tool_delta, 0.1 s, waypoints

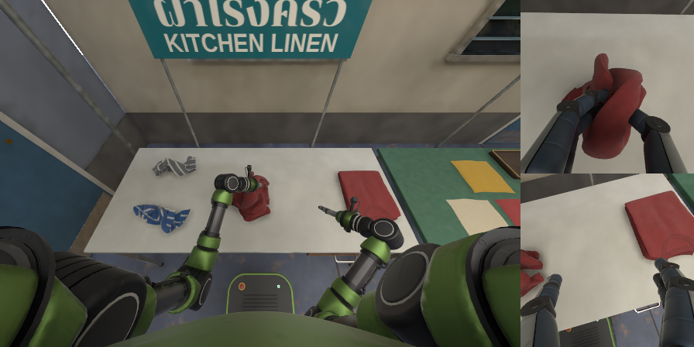R 342 716 298, 12 79 60, 98 0 -19, 126, tips 0 -75 146, 12 74 147, -12 74 147. L -42 751 460, 7 84 54, 99 0 -12, 2, tips 0 15 146, 12 -4 148, -12 -5 147. Base. Head 0 55. Camera 1769, 0 82 57, 100 0 0

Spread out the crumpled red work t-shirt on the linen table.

R500500499500500499500i500500500m500500500 L554496430499506501498t500464478i500528483m500527484 B500499500 E502499
